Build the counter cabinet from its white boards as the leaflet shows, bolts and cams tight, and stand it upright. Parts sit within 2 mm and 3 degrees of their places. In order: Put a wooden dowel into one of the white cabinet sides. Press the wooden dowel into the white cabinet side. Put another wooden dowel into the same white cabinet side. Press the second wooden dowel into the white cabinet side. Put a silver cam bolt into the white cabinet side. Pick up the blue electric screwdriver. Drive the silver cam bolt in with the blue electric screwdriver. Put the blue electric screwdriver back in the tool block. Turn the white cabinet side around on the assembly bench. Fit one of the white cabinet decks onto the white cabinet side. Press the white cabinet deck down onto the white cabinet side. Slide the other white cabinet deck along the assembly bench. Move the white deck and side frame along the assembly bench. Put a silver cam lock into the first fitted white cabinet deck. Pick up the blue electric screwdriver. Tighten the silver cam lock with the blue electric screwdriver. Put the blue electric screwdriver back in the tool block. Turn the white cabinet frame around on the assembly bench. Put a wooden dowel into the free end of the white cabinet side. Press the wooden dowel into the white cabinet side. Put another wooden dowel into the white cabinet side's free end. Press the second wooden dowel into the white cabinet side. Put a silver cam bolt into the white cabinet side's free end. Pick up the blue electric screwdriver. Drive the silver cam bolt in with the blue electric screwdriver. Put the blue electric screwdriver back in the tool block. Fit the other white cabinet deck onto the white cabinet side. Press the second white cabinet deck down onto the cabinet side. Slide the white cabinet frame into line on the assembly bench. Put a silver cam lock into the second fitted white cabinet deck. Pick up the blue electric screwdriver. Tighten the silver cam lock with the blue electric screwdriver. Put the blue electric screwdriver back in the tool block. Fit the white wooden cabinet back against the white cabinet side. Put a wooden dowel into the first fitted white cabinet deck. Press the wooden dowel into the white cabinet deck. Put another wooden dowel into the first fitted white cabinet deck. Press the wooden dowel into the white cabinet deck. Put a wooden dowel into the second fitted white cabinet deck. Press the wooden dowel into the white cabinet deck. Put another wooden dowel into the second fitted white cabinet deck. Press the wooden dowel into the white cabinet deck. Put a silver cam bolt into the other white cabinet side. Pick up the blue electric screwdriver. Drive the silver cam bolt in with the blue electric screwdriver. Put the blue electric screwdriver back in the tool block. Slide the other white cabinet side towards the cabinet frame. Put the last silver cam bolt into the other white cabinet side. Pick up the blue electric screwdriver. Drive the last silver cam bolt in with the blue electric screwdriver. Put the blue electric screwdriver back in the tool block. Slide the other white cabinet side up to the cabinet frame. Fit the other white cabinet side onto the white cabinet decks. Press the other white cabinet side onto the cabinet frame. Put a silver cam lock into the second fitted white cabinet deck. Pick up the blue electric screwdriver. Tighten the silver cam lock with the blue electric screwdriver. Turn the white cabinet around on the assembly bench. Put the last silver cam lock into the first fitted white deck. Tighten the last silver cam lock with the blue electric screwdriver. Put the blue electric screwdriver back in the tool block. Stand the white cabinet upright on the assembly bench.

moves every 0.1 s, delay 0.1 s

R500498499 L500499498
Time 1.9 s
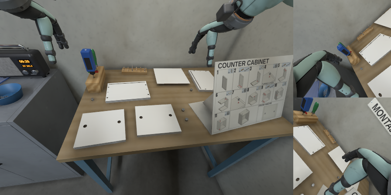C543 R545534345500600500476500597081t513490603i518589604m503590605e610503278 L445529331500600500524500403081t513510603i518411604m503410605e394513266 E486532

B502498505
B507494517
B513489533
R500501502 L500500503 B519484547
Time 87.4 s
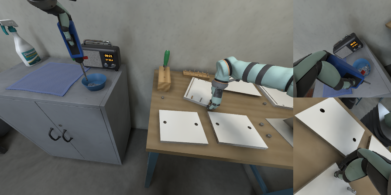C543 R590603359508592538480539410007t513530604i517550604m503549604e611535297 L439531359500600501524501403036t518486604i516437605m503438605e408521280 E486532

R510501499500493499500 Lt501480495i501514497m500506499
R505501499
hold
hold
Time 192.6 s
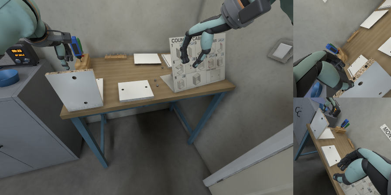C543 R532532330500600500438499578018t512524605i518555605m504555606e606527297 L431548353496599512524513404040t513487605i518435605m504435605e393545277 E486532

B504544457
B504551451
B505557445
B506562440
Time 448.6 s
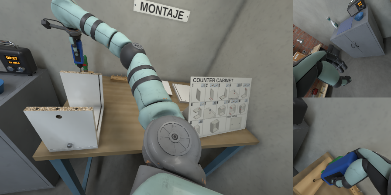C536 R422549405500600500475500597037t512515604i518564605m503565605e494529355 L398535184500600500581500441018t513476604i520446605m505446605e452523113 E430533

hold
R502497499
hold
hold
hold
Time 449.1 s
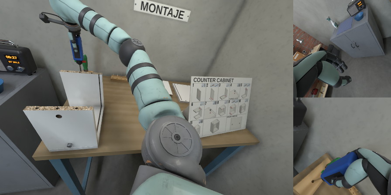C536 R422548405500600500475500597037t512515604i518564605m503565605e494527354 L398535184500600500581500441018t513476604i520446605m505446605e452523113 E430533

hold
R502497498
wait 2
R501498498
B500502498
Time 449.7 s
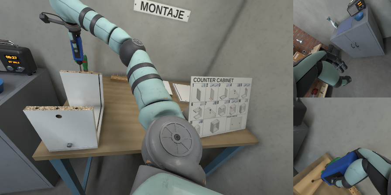C536 R422548404500600500475500597037t512515604i518564605m503565605e494527354 L398535184500600500581500441018t513476604i520446605m505446605e452523113 E430533

B500505492
B501510484
B501515477
B501520470
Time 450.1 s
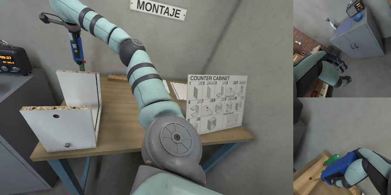C536 R422549404500600500475500597037t512515604i518564605m503565605e494527353 L398535184500600500581500441018t513476604i520446605m505446605e451523112 E430533

B502524463
B503528456
B503532449
B503536443
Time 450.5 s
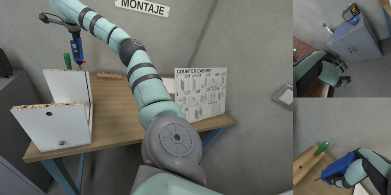C536 R422548404500600500475500597037t512515604i518564605m503565605e494527354 L398535184500600500581500441018t513476604i520446605m505446605e451523113 E430533

B504539439
B504542434
B505544429
B505547426
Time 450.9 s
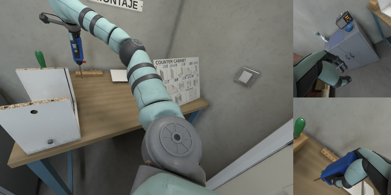C536 R422548404500600500475500597037t512515604i518564605m503565605e494527354 L398535184500600500581500441018t513476604i520446605m505446605e451523113 E430533

B506549423
B506551420
B506552418
B506552417
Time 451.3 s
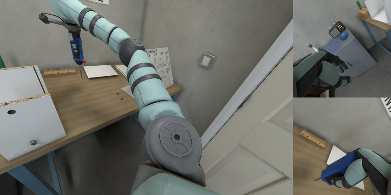C536 R422548404500600500475500597037t512515604i518564605m503565605e494527354 L398535184500600500581500441018t513476604i520446605m505446605e451523113 E430533

B506552417
B506553418
B506552419
Ri500487498m500492498 B506551420
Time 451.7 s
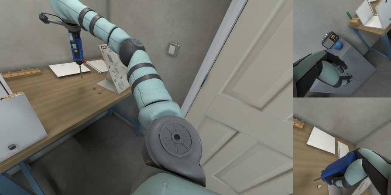C536 R422548404500600500475500597037t512515604i518564605m503565605e494527354 L398535184500600500581500441018t513476604i520446605m505446605e451523113 E430533

B506549422
B506547425
B505545429
B504542434
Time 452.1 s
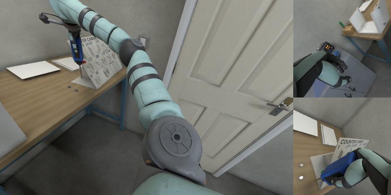C536 R422548404500600500475500597037t512515604i518564605m503564605e494527355 L398535184500600500581500441018t513476604i520446605m505446605e451523113 E430533

B504539439
B503536443
B503532449
B503528456
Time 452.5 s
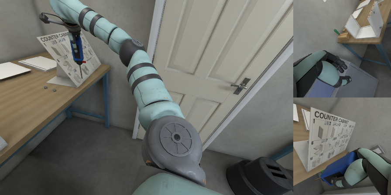C536 R422548404500600500475500597037t512515604i518564605m503564605e494527355 L398535184500600500581500441018t513476604i520446605m505446605e452523114 E430533

B502524462
B501520469
B501516476
B501511483
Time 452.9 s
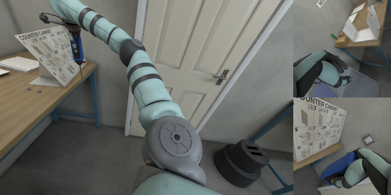C536 R422548404500600500475500597037t512515604i518564605m503564605e495527355 L398535184500600500581500441018t513476604i520446605m505446605e452523113 E430533

B500505491
hold
hold
hold
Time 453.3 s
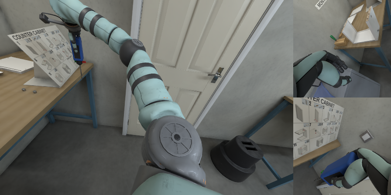C536 R422548404500600500475500597037t512515604i518564605m503564605e494527354 L398535184500600500581500441018t513476604i520446605m505446605e452523113 E430533

hold
hold
E502500
E514500
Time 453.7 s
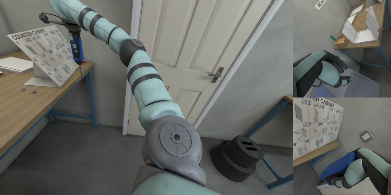C536 R422548404500600500475500597037t512515604i518564605m503564605e495527354 L398535184500600500581500441018t513476604i520446605m505446605e452523113 E430533

E539501
E572502
E604504
E628504
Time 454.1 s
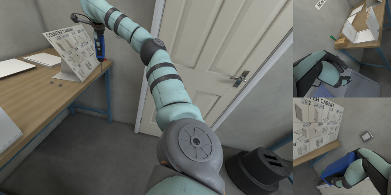C539 R468547419500600500500500600037t512515604i518564605m503564605e526526352 L389534212500600500563500422018t513476604i520446605m505446605e422522129 E445533

E642505
E644505
E634505
E613504
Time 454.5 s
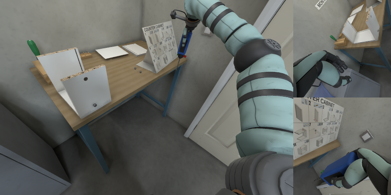C545 R580546404500600500558500582037t512515604i518564605m503564605e589525316 L397533280500600500507500400018t513476604i520446605m505446605e377520193 E480534

E581502
E546501
hold
Rt502518497i499488497m501492497
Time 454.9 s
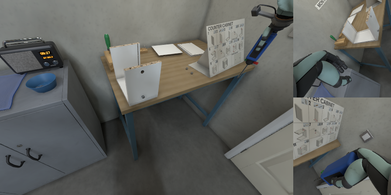C546 R624546376500600500578500563037t512515604i518564605m503564605e608524289 L413532306500600500480500402018t513476604i520446605m505446605e371520228 E496535

hold
hold
hold
hold
R498497497504498498500 L505499503502504499500
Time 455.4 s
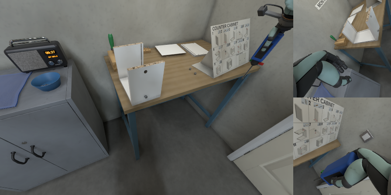C546 R625546375500600500578500563037t513515604i518564605m504564605e609524288 L414532307500600500480500402018t513476604i520446605m505446605e371520228 E496535

R497497496509496495500 L512501509503508497500
R494500493512495493500 L520507516504510497500
R491504491514493492500 L526513521504511497500
R487508489515492492500 L528517524504511496500
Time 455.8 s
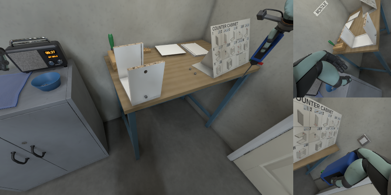C546 R623546374509599514573484566037t513515604i518564605m504564605e618526279 L420535313503600504468505405018t513476604i520446605m505446605e371522236 E496535

R484510487516491491500 L528518524504510496500
R480512484516490490500 L528519523504509497500
R477514482516490489500 L528518523504508497500
R475516481515490489500 L527519523504508497500
